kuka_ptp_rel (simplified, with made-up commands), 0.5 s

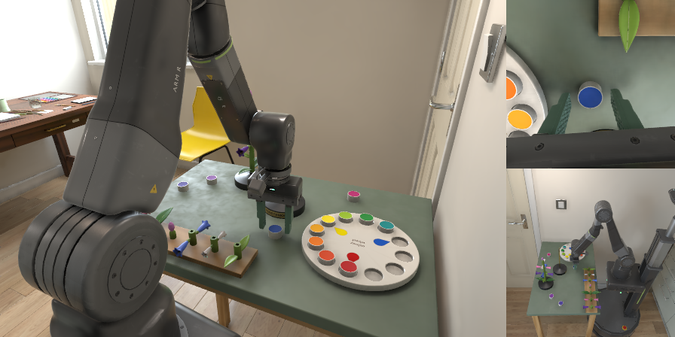R joints -5 38 110 0 32 -5, 439 -35 829, 0 0 -100, -17 98 0, 50. Torso joints 435. Base. Camera -90 -311 1258, 77 48 -43, 51 -86 -3

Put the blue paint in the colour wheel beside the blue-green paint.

PTP_REL {A1 0.00, A2 0.77, A3 0.08, A4 -0.01, A5 -0.77, A6 0.01}
GRIP(28.0)
